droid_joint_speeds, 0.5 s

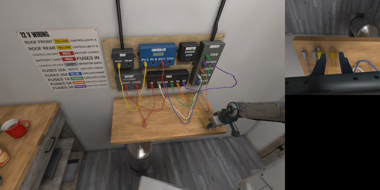R joints 57 41 47 118 138 -26 -11, 529 -119 919, 24 13 -96, -46 89 0, 31. Torso joints 560. Base. Head 15 43. Camera 4 171 1576, 71 18 -68, 25 -97 0

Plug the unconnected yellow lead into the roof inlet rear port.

[-0.19, 0.08, -0.17, -0.06, -0.02, 0.19, 0.06, 0.74, 0.000, 0.000, 0.000, 0.000, 0.00, 0.00]
